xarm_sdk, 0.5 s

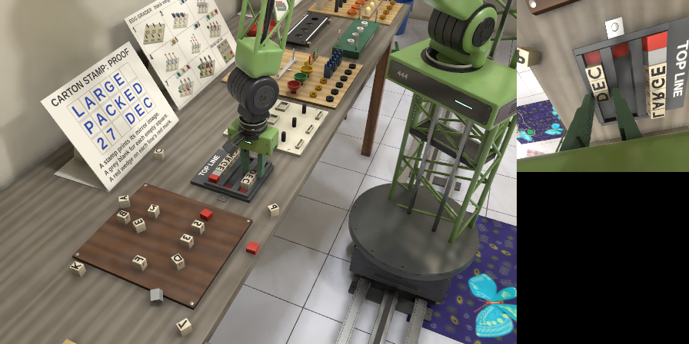R 728 -60 848, 0 0 -100, 47 -88 0, 30. Base. Camera 1262 670 1611, -46 -61 -64, -80 60 0
arm.set_servo_cartesian([728.1, -59.7, 847.6, 179.9, 0.0, 27.8])
arm.set_gripper_position(245)
base.move(0.0, 0.0, 0.0)

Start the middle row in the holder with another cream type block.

arm.set_servo_cartesian([780.5, -36.8, 887.6, 179.9, -0.1, 23.1])
base.move(0.0, -0.1, 0.0)
